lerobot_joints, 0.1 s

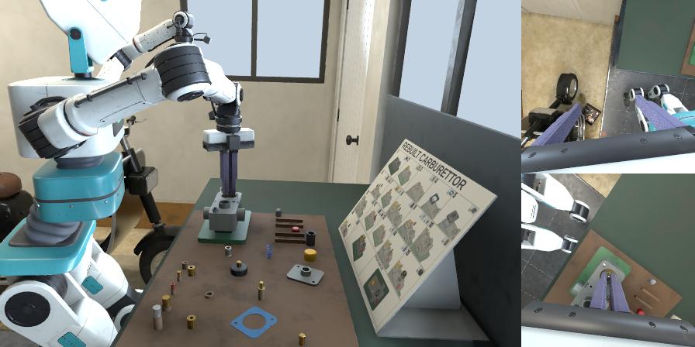R joints 117 26 -111 103 -68 77 -32, 429 -92 105, 0 0 -100, 98 21 0, 8. L joints 169 66 -136 98 -59 115 -153, 336 414 318, 0 0 -100, 0 -100 0, 128. Torso joints 299. Base. Camera 293 -1062 455, 21 93 -29, 98 -22 2
{"right_j1.pos": 116.6, "right_j2.pos": 26.0, "right_j3.pos": -111.4, "right_j4.pos": 103.0, "right_j5.pos": -68.4, "right_j6.pos": 76.7, "right_j7.pos": -32.1, "right_grip.pos": 6, "left_j1.pos": 169.3, "left_j2.pos": 65.7, "left_j3.pos": -136.2, "left_j4.pos": 97.7, "left_j5.pos": -58.9, "left_j6.pos": 115.3, "left_j7.pos": -153.4, "left_grip.pos": 100, "t1.pos": 299.3, "forward.pos": 0.0, "left.pos": 0.0, "turn_left.pos": 0.0}

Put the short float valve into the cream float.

{"right_j1.pos": 116.4, "right_j2.pos": 26.0, "right_j3.pos": -111.6, "right_j4.pos": 103.1, "right_j5.pos": -68.7, "right_j6.pos": 76.5, "right_j7.pos": -32.0, "right_grip.pos": 5, "left_j1.pos": 169.3, "left_j2.pos": 65.7, "left_j3.pos": -136.2, "left_j4.pos": 97.7, "left_j5.pos": -58.9, "left_j6.pos": 115.3, "left_j7.pos": -153.3, "left_grip.pos": 100, "t1.pos": 299.3, "forward.pos": 0.0, "left.pos": 0.0, "turn_left.pos": 0.0}
